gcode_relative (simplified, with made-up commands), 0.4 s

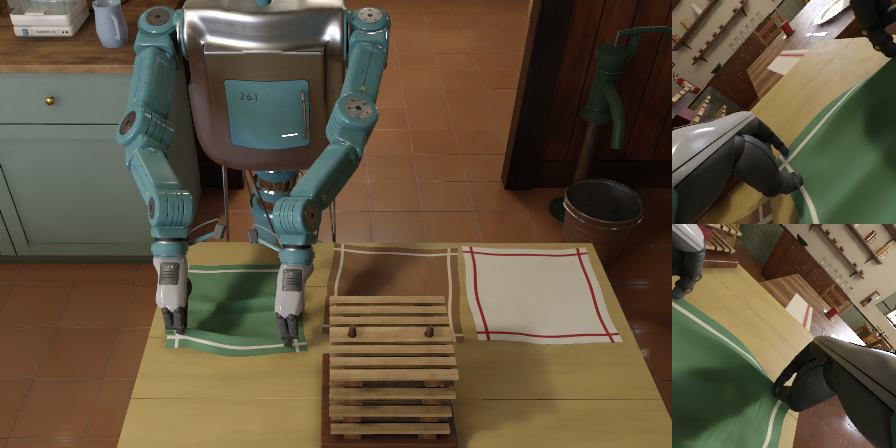R 743 -121 835, 0 0 -100, 100 -3 0, 0, tips 15 41 122, 17 54 124, 7 45 63. L 742 77 820, -1 0 -100, -100 2 1, 19, tips 15 -23 124, 15 -70 125, 6 -43 74. Base. Camera 1622 161 1779, -78 0 -62, 0 100 0

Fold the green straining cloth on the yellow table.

T2 G91 G1 X0.1 Y0.2 Z-3.0
